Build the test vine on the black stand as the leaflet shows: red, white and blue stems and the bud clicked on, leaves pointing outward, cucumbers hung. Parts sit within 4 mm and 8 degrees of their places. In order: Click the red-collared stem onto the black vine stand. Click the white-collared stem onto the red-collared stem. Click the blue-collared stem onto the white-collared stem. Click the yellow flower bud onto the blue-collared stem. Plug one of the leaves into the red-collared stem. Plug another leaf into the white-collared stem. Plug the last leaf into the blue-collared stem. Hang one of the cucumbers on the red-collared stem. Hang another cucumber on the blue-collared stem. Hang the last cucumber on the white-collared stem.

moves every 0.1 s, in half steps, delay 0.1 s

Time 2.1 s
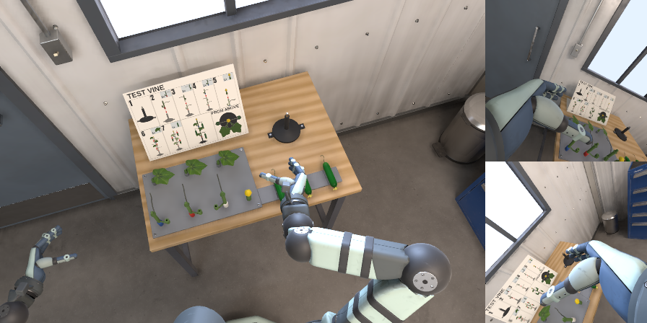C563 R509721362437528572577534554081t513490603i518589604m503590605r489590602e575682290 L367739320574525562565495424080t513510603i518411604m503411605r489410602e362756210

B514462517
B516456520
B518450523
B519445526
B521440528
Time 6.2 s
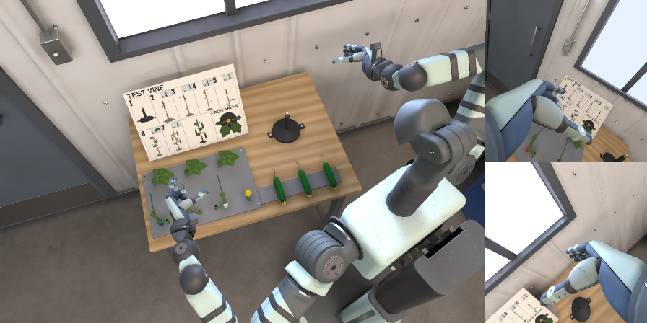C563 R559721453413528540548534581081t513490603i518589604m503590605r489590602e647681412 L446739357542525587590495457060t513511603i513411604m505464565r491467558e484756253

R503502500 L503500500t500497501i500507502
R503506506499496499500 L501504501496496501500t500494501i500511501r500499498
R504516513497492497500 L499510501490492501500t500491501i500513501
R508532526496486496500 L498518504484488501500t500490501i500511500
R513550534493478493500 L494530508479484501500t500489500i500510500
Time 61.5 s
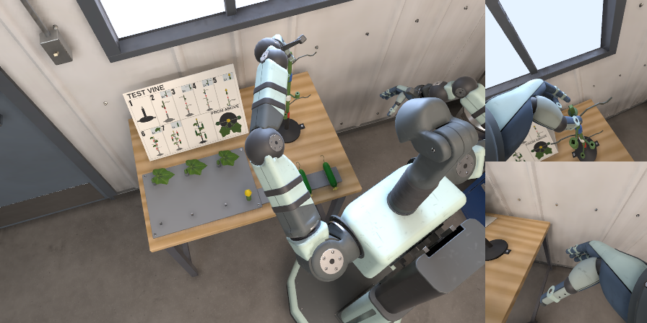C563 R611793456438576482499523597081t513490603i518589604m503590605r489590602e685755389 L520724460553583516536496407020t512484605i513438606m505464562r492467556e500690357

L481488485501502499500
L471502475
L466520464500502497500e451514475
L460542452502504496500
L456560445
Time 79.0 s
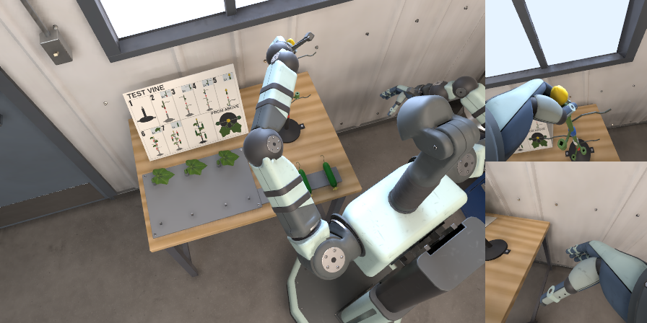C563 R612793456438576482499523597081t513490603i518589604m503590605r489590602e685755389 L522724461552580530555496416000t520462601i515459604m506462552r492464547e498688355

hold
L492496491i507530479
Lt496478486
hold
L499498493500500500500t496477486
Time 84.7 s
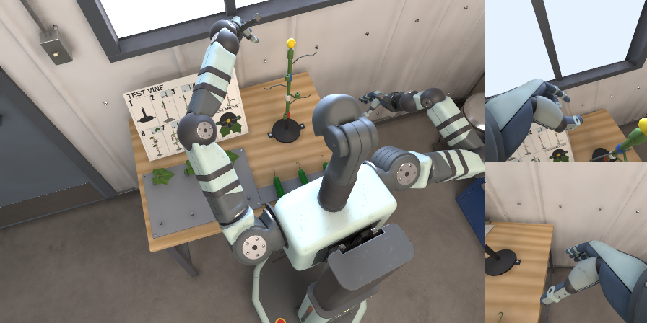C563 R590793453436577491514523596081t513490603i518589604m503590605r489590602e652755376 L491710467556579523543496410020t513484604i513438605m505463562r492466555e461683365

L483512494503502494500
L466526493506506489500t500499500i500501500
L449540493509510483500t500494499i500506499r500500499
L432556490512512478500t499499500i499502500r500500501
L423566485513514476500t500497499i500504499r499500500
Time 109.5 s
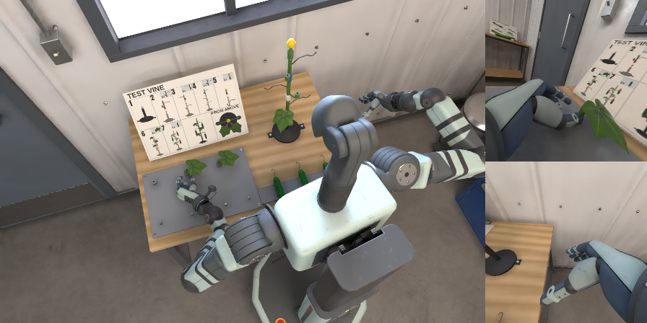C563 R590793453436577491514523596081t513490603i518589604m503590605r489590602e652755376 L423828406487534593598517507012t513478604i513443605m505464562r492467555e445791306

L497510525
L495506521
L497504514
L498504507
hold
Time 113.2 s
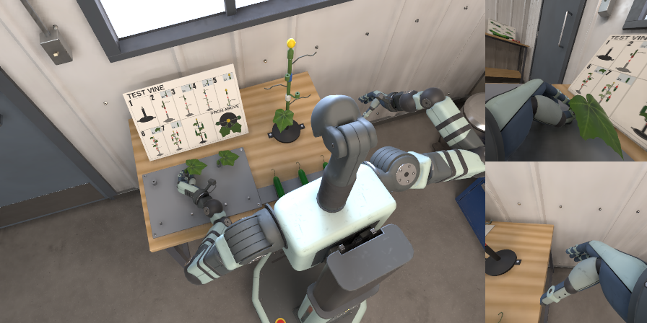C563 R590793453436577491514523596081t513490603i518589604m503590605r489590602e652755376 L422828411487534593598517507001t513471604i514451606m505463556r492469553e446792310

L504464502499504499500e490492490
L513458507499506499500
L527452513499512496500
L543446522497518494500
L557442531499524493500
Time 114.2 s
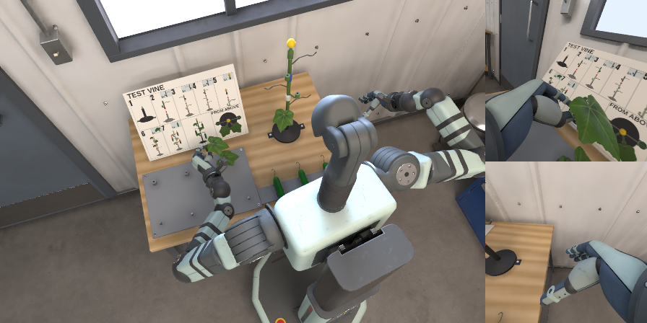C563 R590793453436577491514523596081t513490603i518589604m503590605r489590602e652755376 L449802425521536591596507475001t513472604i514452605m505463556r492469553e438786312

L585448535502526493500e499500534
L587446533502526493500e503500538
L588444532502526493500e505502543
L587446531502526496500e507502545
L588446529502524496500
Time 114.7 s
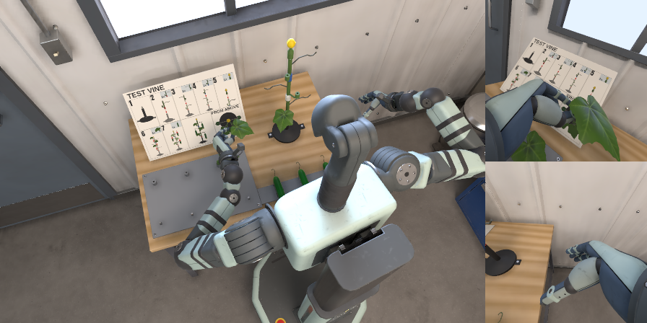C563 R590793453436577491514523596081t513490603i518589604m503590605r489590602e652755376 L476787435546534582587502451001t513472604i514452605m505463556r492469553e440787323

L587446525502524496500
L589446523503524497500e516500557
L589444523503524497500e523500559
L590444522501522499500e527498563
L590444522501522499500e529494566
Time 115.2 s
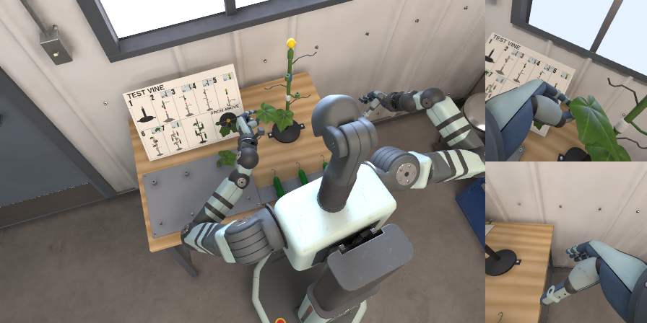C563 R590793453436577491514523596081t513490603i518589604m503590605r489590602e652755376 L497774441561531573577501436001t513472604i514452605m505463556r492469553e445787338

L591446521501524499500e534492567
L587446519500524500500e539490567
L582450519501522501500e544490563
L575452517501520501500e547488561
L559462516500518500500
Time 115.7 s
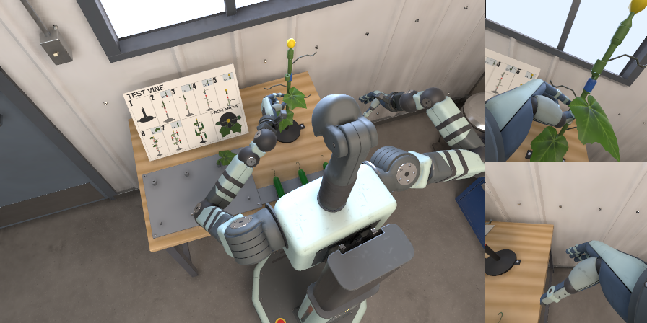C563 R590793453436577491514523596081t513490603i518589604m503590605r489590602e652755376 L521760447574531560562502422001t513472604i514452605m505463556r492469553e455784355

L544474514500514500500e524482540
L525484509500510500500e508478528
L513490505e499480520
L504496502e497488511
hold
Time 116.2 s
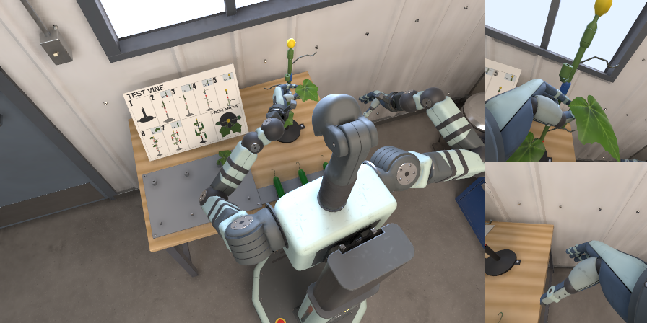C563 R590793453436577491514523596081t513490603i518589604m503590605r489590602e652755376 L528757449578531554556501417001t513472604i514452605m505463556r492469553e457780362

hold
hold
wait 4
L499500501499500501500
L497500506497498503500
L496500510496498504500
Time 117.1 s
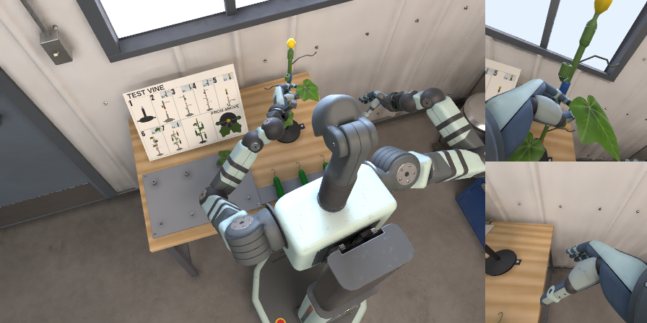C563 R590793453436577491514523596081t513490603i518589604m503590605r489590602e652755376 L527757450578532554557501418001t513472604i514452605m505463556r492469553e458780363

L496502507496498504500
L497502503
L499502499
L499504499
L499506499
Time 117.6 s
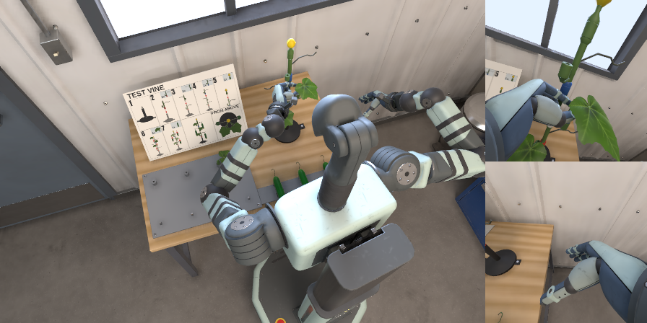C563 R590793453436577491514523596081t513490603i518589604m503590605r489590602e652755376 L527758452576535554558501418001t513472604i514452605m505463556r492469553e458779364

L500508497
L500508497
L499506496
L497504497
hold
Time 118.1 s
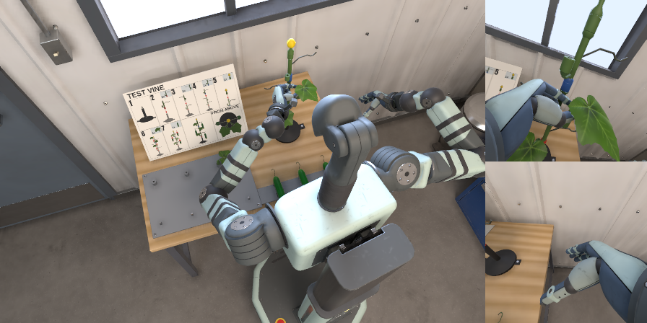C563 R590793453436577491514523596081t513490603i518589604m503590605r489590602e652755376 L527760452577535554558501418001t513472604i514452605m505463556r492469553e457779363

hold
hold
L500500497
L500504497
L499508496
L497512497
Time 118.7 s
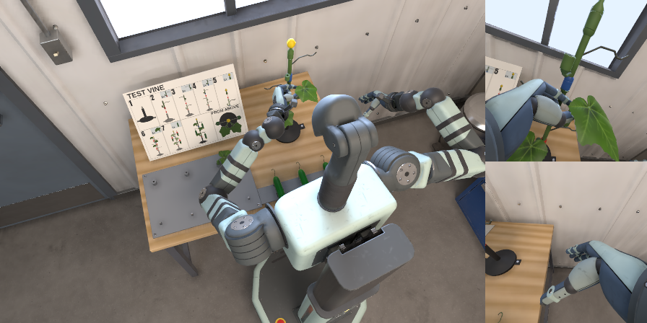C563 R590793453436577491514523596081t513490603i518589604m503590605r489590602e652755376 L527762452576535554558501418001t512472604i514452605m505463556r492469553e457780362

L499512499
L500512497
L500510497
L499506496
hold
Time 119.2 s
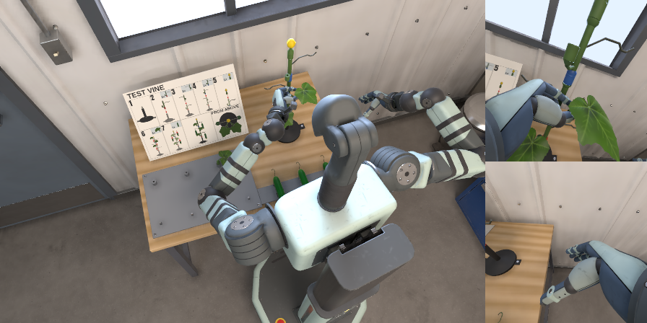C563 R590793453436577491514523596081t513490603i518589604m503590605r489590602e652755376 L527764452576535554558501418001t513472604i514452605m505463556r492469553e456780361

hold
hold
Lt501496499i501505499
Lt499500500i500501500
Lt500501500i500499500
hold
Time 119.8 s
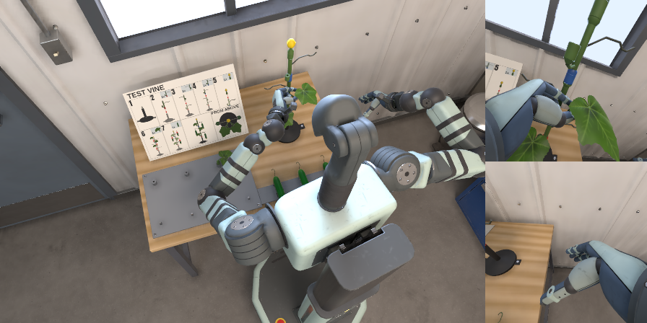C563 R590793453436577491514523596081t513490603i518589604m503590605r489590602e652755376 L527764452576535554558501418003t512473604i514450606m505463556r492469553e456780361

Lt500501500i500499500
Lt500501500
Lt500505500i499495499
Lt500505500i499494499m500500502r500499501
Lm500499503r500498502
Lt500501500i499497500m500499503r500498502
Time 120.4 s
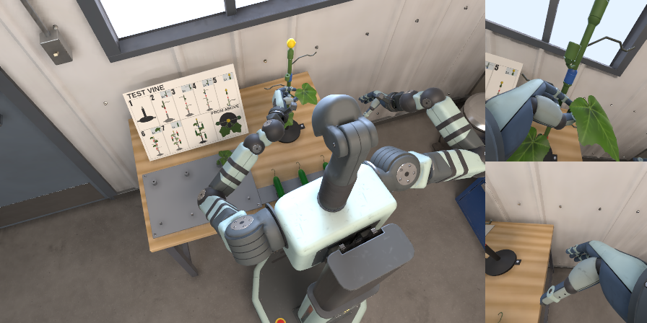C563 R590793453436577491514523596081t513490603i518589604m503590605r489590602e652755376 L527765452576535554558501418010t512477604i514445605m505463557r492469554e456780361

L497498497m500499503
L494496494m500500502r500499501
L486492488m500500502
L478490482e492506486
L468488475501498499500m500500501e479502481
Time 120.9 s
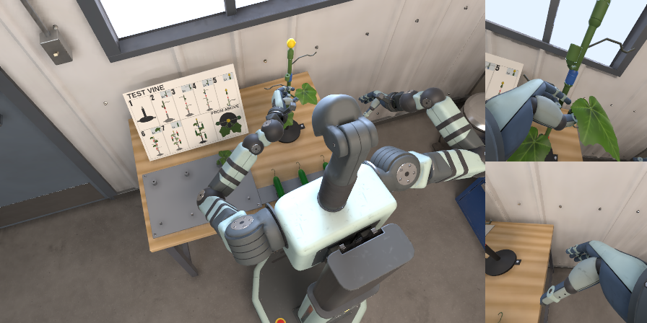C563 R590793453436577491514523596081t513490603i518589604m503590605r489590602e652755376 L525764451576535554558501418012t512478604i513443605m505463561r492467556e455781359

L461490471e461490479
L450500465501496499500m500501501e449490466
L437514460504494496500e448502442
L429534454506490494500e453516418
L423548451506488494500e460522403
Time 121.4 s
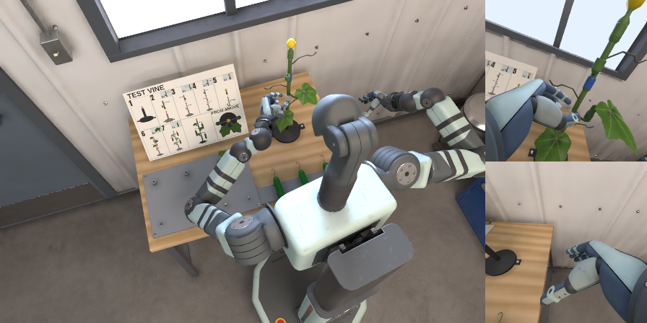C563 R590793453436577491514523596081t513490603i518589604m503590605r489590602e652755376 L512765442575532558561501421012t512478604i513443605m505464562r492467556e443781347

L421558451507486496500e470522396
L422564453507484496500e480520398
L422570453506480497500e491518404
L425570453504476499500e499516412
L426570451503474500500e509514420
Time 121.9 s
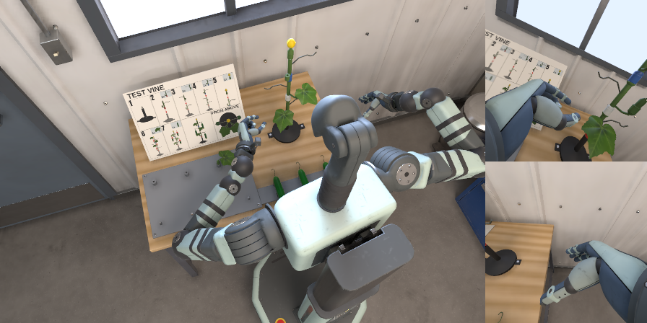C563 R590793453436577491514523596081t513490603i518589604m503590605r489590602e652755376 L491781431566527570572502431012t512478604i513443605m505464562r492467556e438785321

L428572453500470503500e517516431
L430572453498466504500e527520441
L435572454498464504500e534524451
L442568456497462506500e543526461
L447566459496462507500e550530472
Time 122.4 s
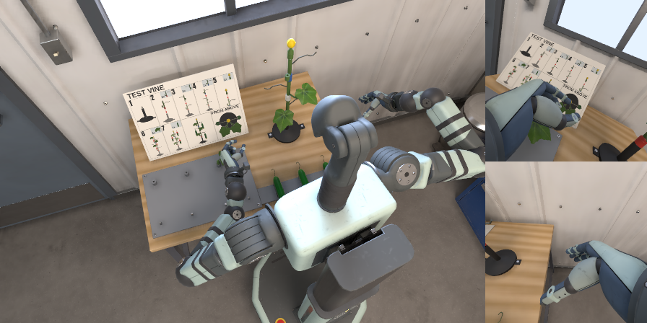C563 R590793453436577491514523596081t513490603i518589604m503590605r489590602e652755376 L471802418540530587590505457012t512478604i513443605m505464562r492467556e444790305

L453562462496462507500
L457558466496460507500
L464554471496460507500
L468552475494462508500
L474546481494464508500e573532513
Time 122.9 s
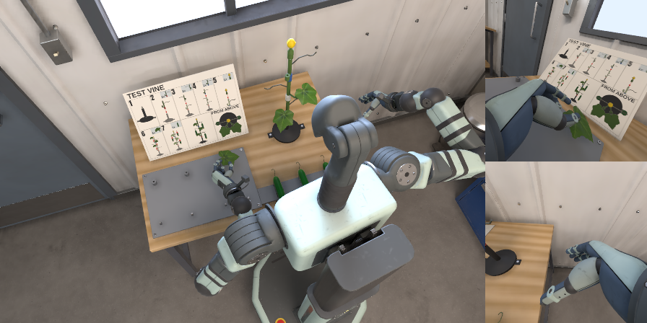C563 R590793453436577491514523596081t513490603i518589604m503590605r489590602e652755376 L459817410506535593599511489012t512478604i513443605m505464562r492467556e459798304

L478540485496466507500e575530515
L485530490497474506500e559520518
L490520496497484503500
L494510500499490501500
L497504500
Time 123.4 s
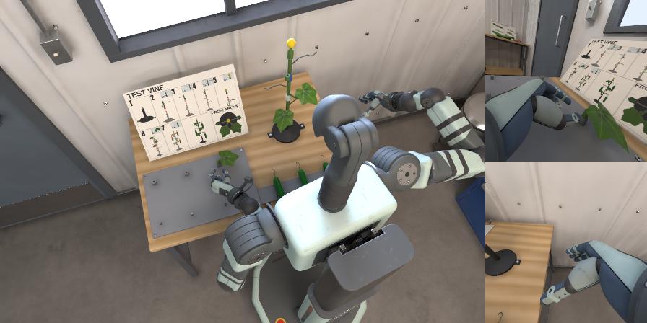C563 R590793453436577491514523596081t513490603i518589604m503590605r489590602e652755376 L455824408486538591598515509012t512478604i513443605m505464562r492467556e471803307

hold
hold
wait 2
L498502504
L498504510500502500500
L498510521499502501500
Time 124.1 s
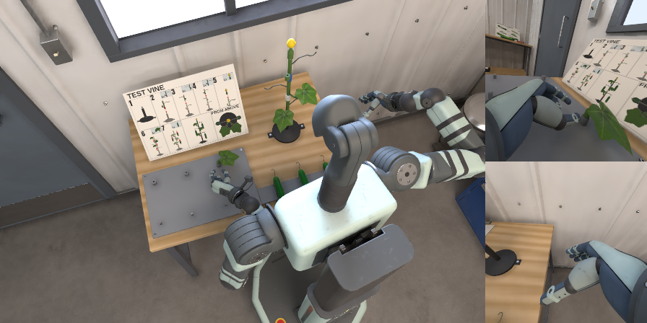C563 R590793453436577491514523596081t513490603i518589604m503590605r489590602e652755376 L455825409486538591598515509012t512478604i513443605m505464562r492467556e472803309

L496512528
L496512531500500503500
L496512528
L497510525
L495508518
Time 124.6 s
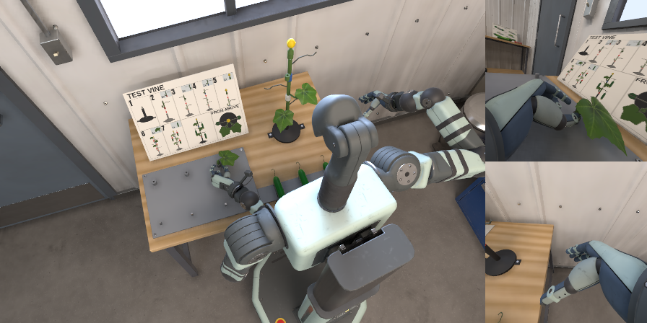C563 R590793453436577491514523596081t513490603i518589604m503590605r489590602e652755376 L454828416486538591598517508012t512478604i513443605m505464562r492467556e473804316

L497506514
L497504508
hold
L499500499
hold
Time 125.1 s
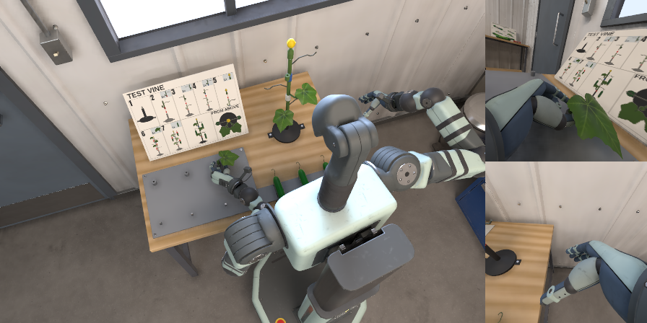C563 R590793453436577491514523596081t513490603i518589604m503590605r489590602e652755376 L454829420486538591598517508011t512478604i513443605m505464562r492467556e473804318

hold
Lt500499500
Lt500496500i500504500
hold
Lt500496500i500504500
Lt500496500i500504500
Li500504500
Lt500496500i500504500
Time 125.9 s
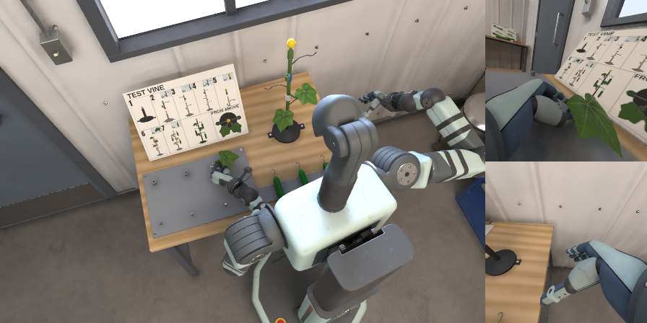C563 R590793453436577491514523596081t513490603i518589604m503590605r489590602e652755376 L454829420486538591598517508004t513472604i513448605m505464562r492467556e473804318

Lt500496500i500499500
Lt500498499i500503499
Lt500495498i501508498m500500499r500499498
Lt501492497i502511496m500500497r500500497
hold
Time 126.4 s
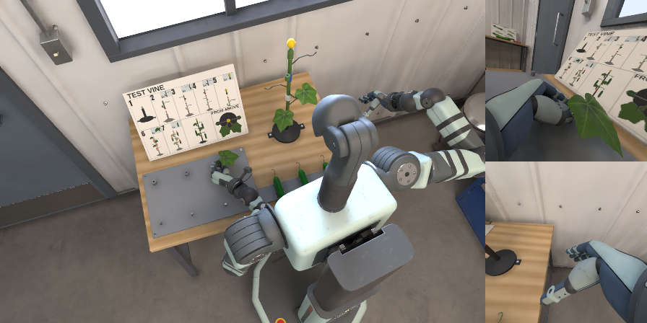C563 R590793453436577491514523596081t513490603i518589604m503590605r489590602e652755376 L454829419486538591598517508001t513471604i513450605m505464562r492466555e473804318

Lt501491498i502510497m500500497r500500498
Lt501491497m500500497r500500498
Lr500500498
Lm500500498r500502500
hold
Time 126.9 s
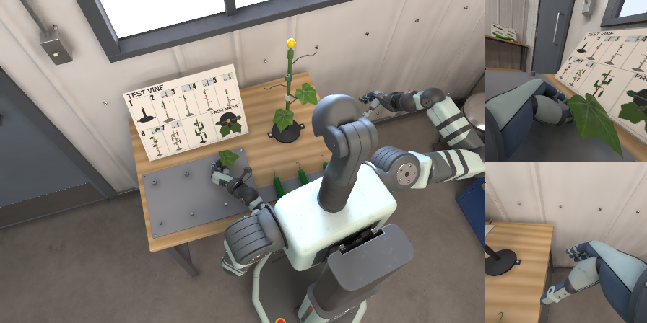C563 R590793453436577491514523596081t513490603i518589604m503590605r489590602e652755376 L454829419486538591598517508001t513470604i514450606m505463556r492469553e473804318

hold
Lr500501501
hold
Lr500501501
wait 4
L500494497
L500490497
L500482497500502500500
L500474500e496500493
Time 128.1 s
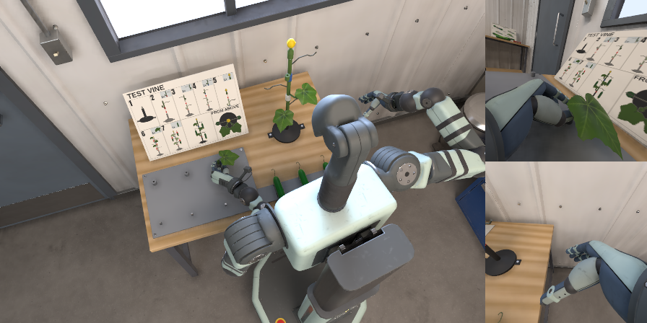C563 R590793453436577491514523596081t513490603i518589604m503590605r489590602e652755376 L454828419486538591598517508001t513470604i514450605m505463556r492469553e473803318

L501466501503508500500
L506464506508514500500
L510462510511522500500
L515462513516528499500
L519464517518532499500
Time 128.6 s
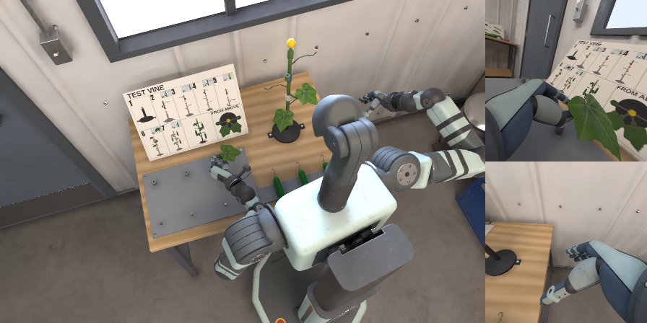C563 R590793453436577491514523596081t513490603i518589604m503590605r489590602e652755376 L457818422500532595598517494001t513470604i514451605m505463556r492469553e465801314

L522466518518534499500
L524464519517534500500e455482490
L522464520517534500500e459482495
L523462522517536500500
L525460520516536499500
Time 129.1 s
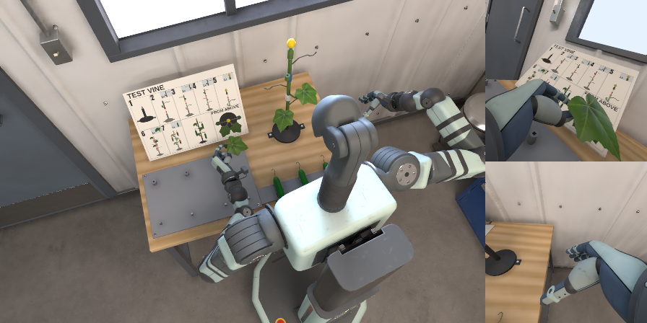C563 R590793453436577491514523596081t513490603i518589604m503590605r489590602e652755376 L465807428532516593591520465001t513470604i514451605m505463556r492469553e453797313

L525458520514538500500
L526456522513538502500
L526452522511538500500
L528450521511538500500
L529448522510538502500e468472525
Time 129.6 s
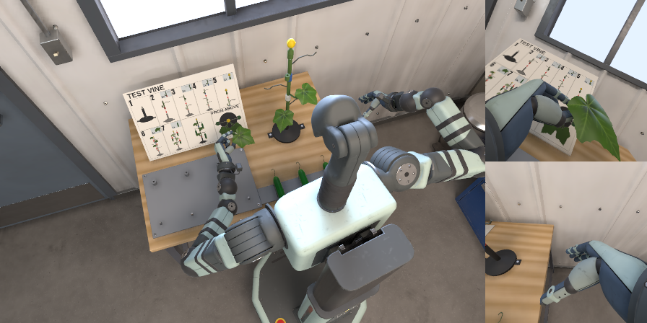C563 R590793453436577491514523596081t513490603i518589604m503590605r489590602e652755376 L472797434559507580577525441001t513470604i514451605m505463556r492469553e442789317

L531446521507538504500e471472528
L531442521506538503500
L532440519504538504500
L533436521503538506500
L533434518500538506500
